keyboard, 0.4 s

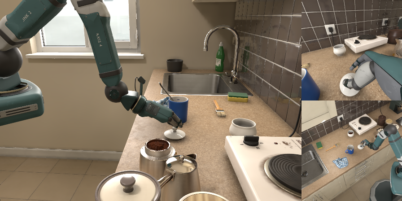R 81 358 777, 53 68 50, 69 0 -73, 21, tips 15 22 124, 15 72 125, 6 43 74. Camera 412, 0 33 94, 100 1 0

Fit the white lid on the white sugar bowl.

> a2 f22 x1
